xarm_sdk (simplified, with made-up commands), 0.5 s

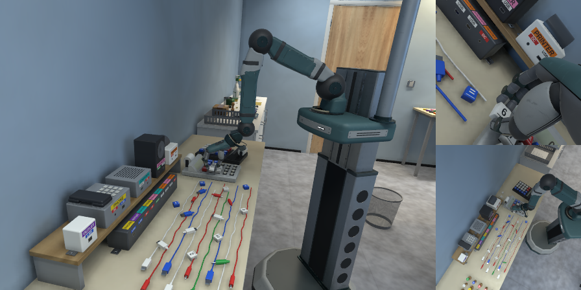R 517 -141 875, 14 -9 -99, 95 -26 16, 19, tips 15 26 125, 24 60 125, 6 59 125. Base. Camera 846 963 1373, -29 -90 -32, -96 29 5
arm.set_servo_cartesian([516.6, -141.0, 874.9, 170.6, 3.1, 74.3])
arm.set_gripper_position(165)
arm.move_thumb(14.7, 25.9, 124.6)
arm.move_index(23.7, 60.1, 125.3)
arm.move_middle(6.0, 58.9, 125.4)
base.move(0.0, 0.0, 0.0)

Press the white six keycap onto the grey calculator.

arm.set_servo_cartesian([441.4, -224.5, 873.6, 168.3, 3.4, 60.8])
arm.set_gripper_position(34)
arm.move_thumb(15.5, 36.9, 122.4)
arm.move_index(22.8, 54.5, 123.5)
arm.move_middle(6.0, 54.5, 123.4)
base.move(0.1, 0.0, 0.0)
